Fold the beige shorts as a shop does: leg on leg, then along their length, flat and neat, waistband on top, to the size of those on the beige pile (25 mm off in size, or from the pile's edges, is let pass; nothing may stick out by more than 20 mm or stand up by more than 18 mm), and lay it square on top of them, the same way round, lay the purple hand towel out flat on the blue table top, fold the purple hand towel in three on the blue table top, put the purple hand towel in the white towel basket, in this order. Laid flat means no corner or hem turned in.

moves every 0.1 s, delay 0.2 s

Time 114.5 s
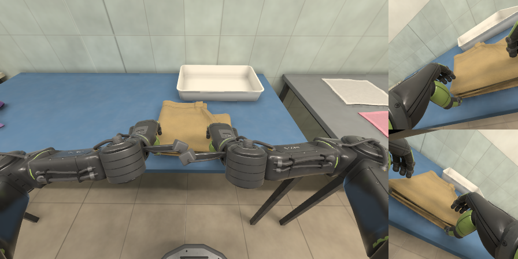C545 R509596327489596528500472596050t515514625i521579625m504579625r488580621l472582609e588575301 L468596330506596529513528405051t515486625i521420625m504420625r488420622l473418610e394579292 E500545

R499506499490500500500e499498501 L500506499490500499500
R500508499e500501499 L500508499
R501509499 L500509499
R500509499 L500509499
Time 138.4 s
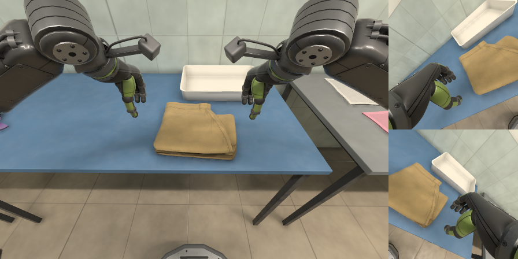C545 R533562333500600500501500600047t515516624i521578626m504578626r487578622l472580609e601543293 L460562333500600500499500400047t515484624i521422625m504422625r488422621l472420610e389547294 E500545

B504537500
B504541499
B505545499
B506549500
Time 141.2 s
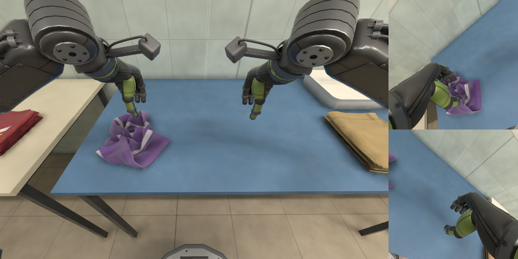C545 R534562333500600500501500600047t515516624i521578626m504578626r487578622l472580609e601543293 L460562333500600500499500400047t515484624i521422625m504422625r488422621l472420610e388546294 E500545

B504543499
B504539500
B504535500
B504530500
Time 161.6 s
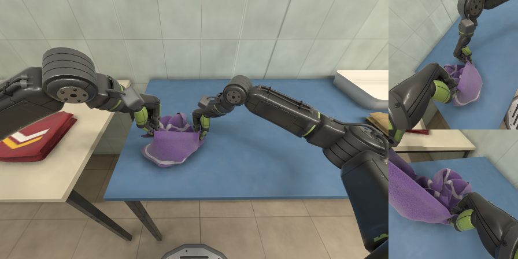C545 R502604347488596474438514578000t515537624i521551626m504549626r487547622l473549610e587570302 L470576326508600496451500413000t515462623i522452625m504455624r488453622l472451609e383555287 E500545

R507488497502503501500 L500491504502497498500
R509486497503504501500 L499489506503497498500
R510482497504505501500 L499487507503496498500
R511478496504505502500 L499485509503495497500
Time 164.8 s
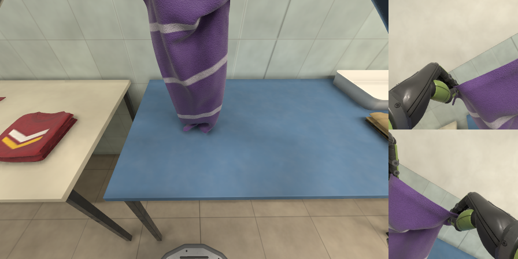C545 R520497363480570569496429570000t515538624i521551626m504550626r487547622l473549610e590527298 L470495365518567572498573432000t516462623i522452625m504455624r488453622l472451609e402527296 E500545

R499476508507501501500 L500480505505499500500
R500478508506501501500 L500482504505499500500
R500482507505501500500 L500484503504499499500
R500484505505501500500 L500486502503499499500
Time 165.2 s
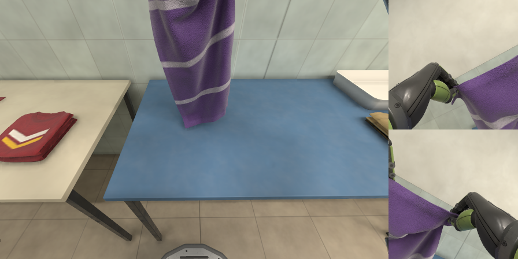C545 R519486368481562576498422563000t515538624i521551626m504550626r487547622l473549610e586524298 L470485369517561577499578438000t515462623i522452625m504455624r488453622l472451609e405524297 E500545

R500488504 L500489501503499500500
R500490503503501501500 L500491501503499500500
R500492502 L501493501
R500494501502500500500 L500495500501500500500
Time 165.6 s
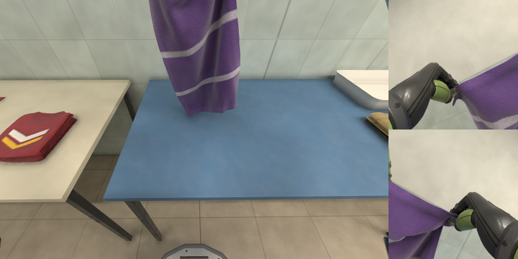C545 R519480371482558579499419559000t515538624i521550626m504550626r487547622l473549610e584522299 L470480370516558580501581442000t515462623i522452625m504455624r488453622l472451609e406522297 E500545

L500497499501500500500
hold
hold
L500499499
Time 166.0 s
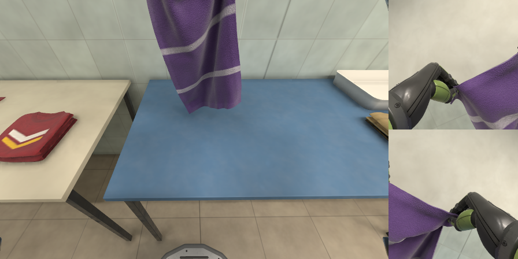C545 R519478371482556581499418557000t515538624i521550626m504550626r487547622l473549610e583522299 L470478371516556581501582443000t515462623i522452625m504455624r488453622l472451609e407522297 E500545

hold
hold
hold
hold
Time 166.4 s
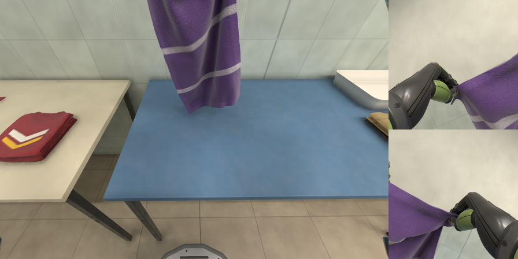C545 R519478371482556581499418557000t515538624i521550626m504550626r487547622l473549610e583522299 L470478371516556581501582443000t515462623i522452625m504455624r488453622l472451609e407522297 E500545

hold
R500499498 L501499498
hold
hold
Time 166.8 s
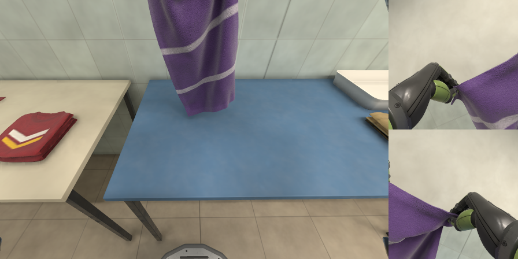C545 R519478371482556581499418557000t515538624i521550626m504550626r487547622l473549610e583522299 L470478371516556581501582443000t515462623i522452625m504455624r488453622l472451609e407522297 E500545

R500498498
hold
hold
hold
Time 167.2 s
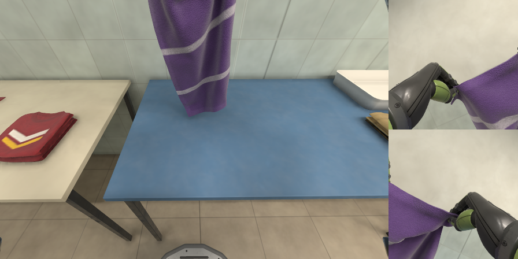C545 R519478371482556581499418557000t515538624i521550626m504550626r487547622l473549610e583522299 L471478371516556581501582443000t515462623i522452625m504455624r488453622l472451609e407522297 E500545

hold
hold
hold
hold
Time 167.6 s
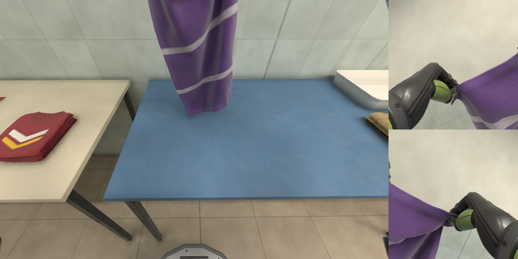C545 R519478371482556581499418557000t515538624i521550626m504550626r487547622l473549610e583522299 L471478371516556581501582443000t515462623i522452625m504455624r488453622l472451609e407522298 E500545

hold
hold
hold
hold
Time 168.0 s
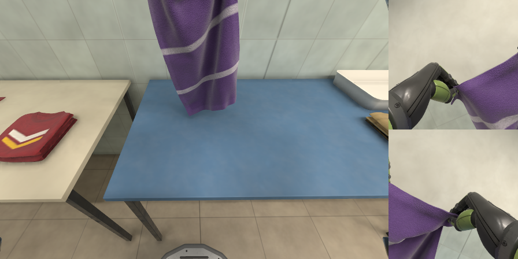C545 R519478371482556581499418557000t515538624i521550626m504550626r487547622l473549610e583522299 L471478371516556581501582443000t515462623i522452625m504455624r488453622l472451609e407522298 E500545

hold
hold
hold
hold
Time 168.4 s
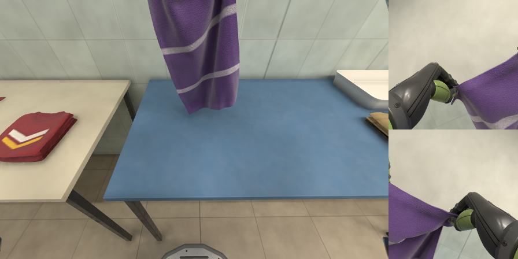C545 R519478371482556581499418557000t515538624i521550626m504550626r487547622l473549610e583522299 L471478371516556581501582443000t515462623i522452625m504455624r488453622l472451609e407522298 E500545

hold
hold
hold
hold
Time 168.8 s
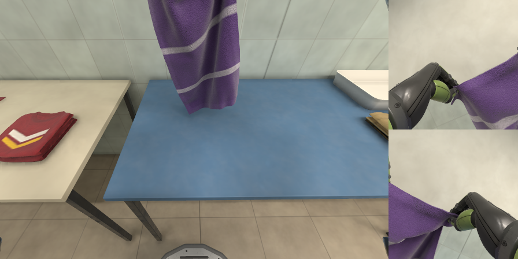C545 R519478371482556581499418557000t515538624i521550626m504550626r487547622l473549610e583522299 L471478371516556581501582443000t515462623i522453625m504455624r488453622l472451609e407522298 E500545

hold
hold
hold
hold
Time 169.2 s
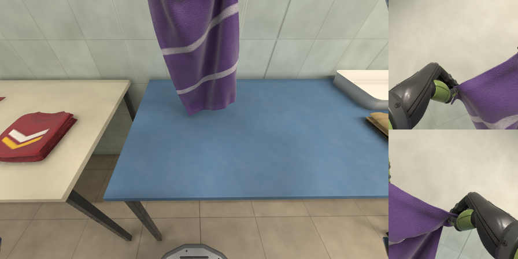C545 R519478371482556581499418557000t515538624i521550626m504550626r487547622l473549610e583522299 L471478371516556581501582443000t515462623i522453625m504455624r488453622l472451609e407522298 E500545

hold
hold
hold
hold
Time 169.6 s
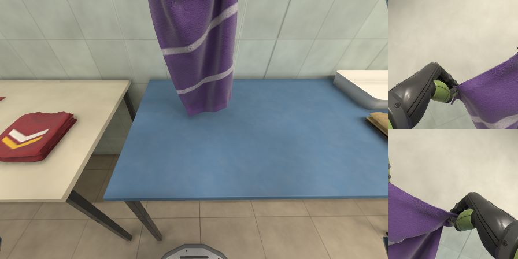C545 R519478371482556581499418557000t515538624i521550626m504550626r487547622l473549610e583522299 L471478371516556581501582443000t515462623i522453625m504455624r488453622l472451609e407522298 E500545

hold
hold
hold
hold
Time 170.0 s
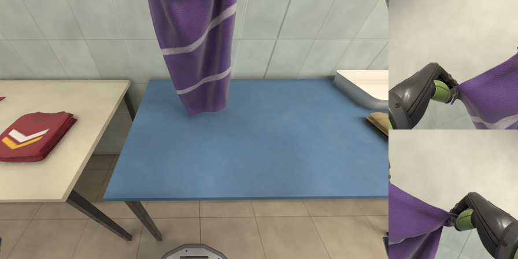C545 R519478371482556581499418557000t515538624i521550626m504550626r487547622l473549610e583522299 L471478371516556581501582443000t515462623i522453625m504455624r488453622l472451609e407522298 E500545

hold
hold
hold
hold
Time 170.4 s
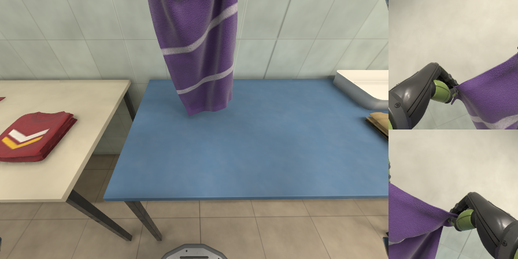C545 R519478371482556581499418557000t515538624i521550626m504550626r487547622l473549610e583522299 L471478371516556581501582443000t515462623i522453625m504455624r488453622l472451609e407522298 E500545

hold
hold
hold
hold
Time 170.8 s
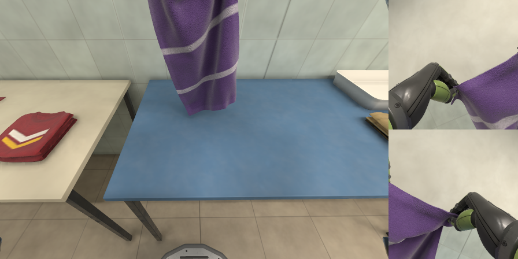C545 R519478371482556581499418557000t515538624i521551626m504550626r487547622l473549610e583522299 L471478371516556581501582443000t515462623i522453625m504455624r488453622l472451609e407522298 E500545

hold
hold
hold
hold
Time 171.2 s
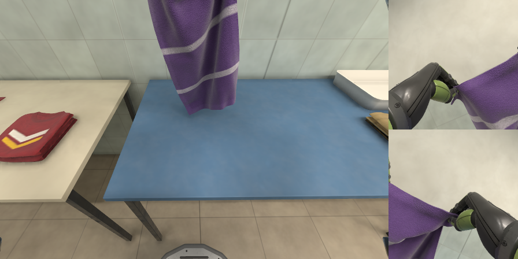C545 R519478371482556581499418557000t515538624i521551626m504550626r487547622l473549610e583522299 L471478371516556581501582443000t515462623i522453625m504455624r488453622l472451609e407522298 E500545

hold
E500497
E500478
E500449
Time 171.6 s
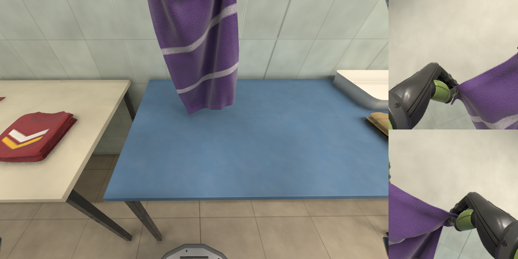C545 R519478371482556581499418557000t515538624i521551626m504550626r487547622l473549610e583522299 L471478371516556581501582443000t516462623i522453625m504455624r488453622l472451609e407522297 E500545

E500420
E500408
E500417
E500446
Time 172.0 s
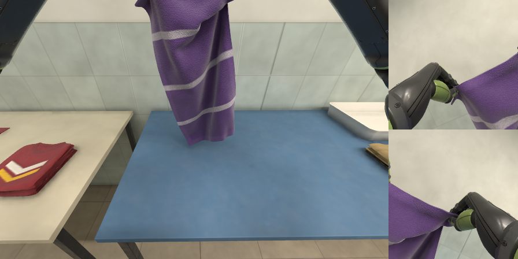C529 R520484369482556581499418557000t515538624i521551626m504550626r487547622l473549610e583528296 L471485368516556581501582443000t516462623i522453625m504455624r488453622l472451609e407528295 E500529

hold
hold
hold
hold
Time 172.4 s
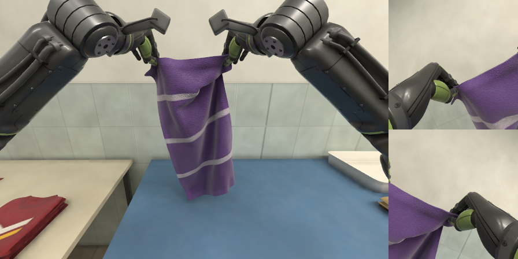C518 R520489368482556581499418557000t515538624i521551626m504550626r487547622l473549610e583533296 L471489368517556581500582443000t516462623i522453625m504455624r488453622l472451609e407533295 E500518

hold
hold
hold
hold
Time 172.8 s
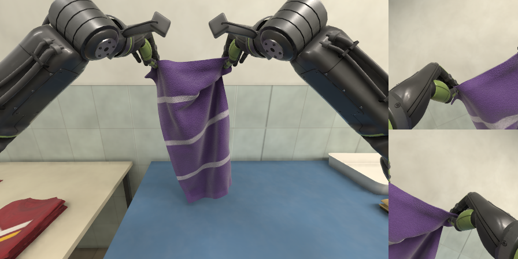C518 R520489368482556581499418557000t515538624i521551626m504550626r487547622l473549610e583533296 L471489368517556581500582443000t516462623i522453625m504455624r488453622l472451609e407533295 E500518

hold
hold
hold
R500500499499500501500
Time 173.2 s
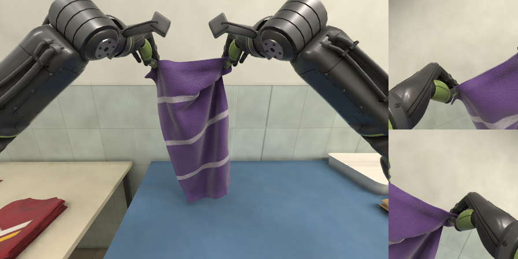C518 R520489368482556581499418557000t515538624i521551626m504550626r487547622l473549610e583533296 L471489368517556581500582443000t516462623i522453625m504455624r488453622l472451609e407533295 E500518

R500502499e501499499
R500504499499500503500
R500506498498500504500
R500509499496500505500
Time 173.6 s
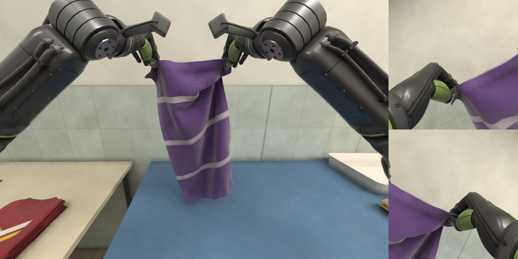C518 R520490368481557580501419558000t515538624i521551626m504550626r487547622l473549610e584533296 L471489368517556581500582443000t516462623i522453625m504455624r488453622l472451609e407533295 E500518

R500511499496500507500
R499514499495499509500
R498517499494499510500
R497518499493499511500
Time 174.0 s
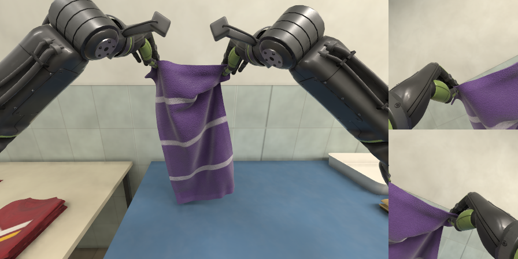C518 R519495368474559576509423563000t515538624i521551626m504550626r487547622l473549610e585536297 L471489368517556581500582443000t516462623i522453625m504455624r488453622l472451609e407533295 E500518

R495519499493499511500
R494519499494498511500
R494519499494498512500e503514503
R493518500493498512500e501512503
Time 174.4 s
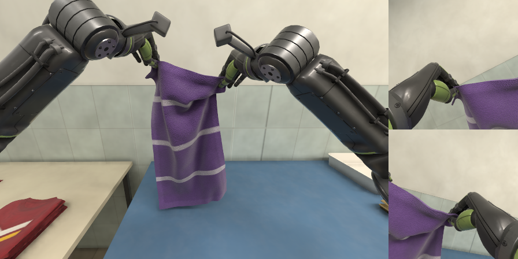C518 R517504368462561569520432571000t515538624i521551626m504550626r487547622l473549610e585542299 L471489368517556581500582443000t516462623i522453625m504455624r488453622l472451609e407533295 E500518

R492518499493497511500e501513503
R490518499494497511500
R490517500494497512500
R489516499494496512500
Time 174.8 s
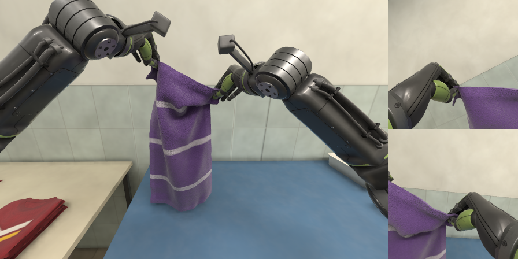C518 R513513368449560562528444578000t514538624i521550626m504550626r487547622l473549610e586548300 L471489368517556581500582443000t516462623i522453625m504455624r488453622l472451609e407533295 E500518

R488516499494496512500
R487515499494496511500
R487514499494496511500
R486514499495496512500
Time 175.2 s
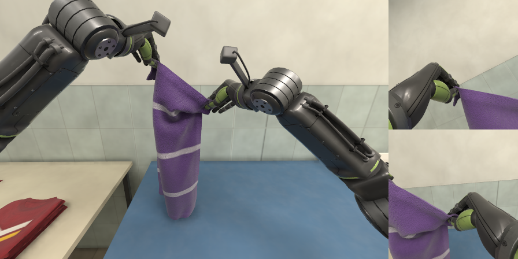C518 R507520368435555553532457584000t514539624i521550626m504550626r487547622l473549610e585555302 L471489368517556581500582443000t515462623i522453625m504455624r488453622l472451609e407533295 E500518

R485514499495495512500
R485513500495495511500
R485511500496496511500
R486509499497496510500
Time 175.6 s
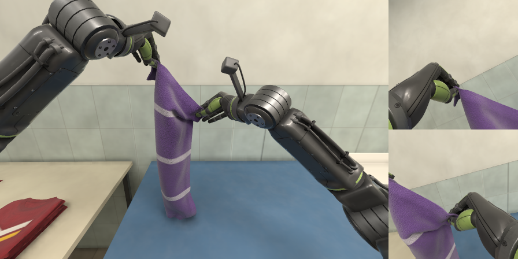C518 R500526368423546544533470590000t514539624i521550626m504550626r487547622l473549610e582563303 L471489368517556581500582443000t515462623i522453625m504455624r488453622l472451609e407533295 E500518

R487508499497496509500e497510501
R489506499497496507500e496510501
R492505499498497506500e496509501
R493503499498498505500e496508501
